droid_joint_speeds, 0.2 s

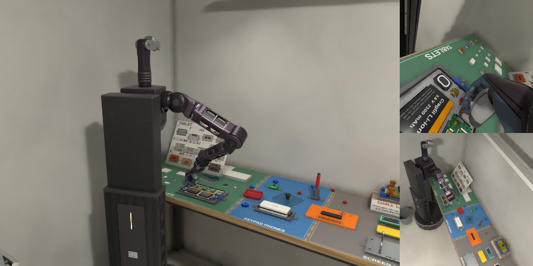R joints -11 66 -50 120 44 -30 -24, 204 -187 6, -3 -9 -100, 33 94 -10, 0, tips 15 33 90, 17 42 90, 5 36 60, -9 34 53, -18 33 48. Torso joints 788. Base. Camera -1352 -612 754, 94 23 -27, 24 -97 1

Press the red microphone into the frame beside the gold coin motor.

[0.16, 0.07, -0.31, -0.27, 0.59, 0.58, -0.55, 1.00, 0.001, 0.022, -0.012, 0.004, -0.020, -0.014, 0.000, 0.000, 0.000, 0.000, 0.000, 0.000, 0.004, 0.005, -0.007, -0.001, 0.000, 0.000, 0.00]
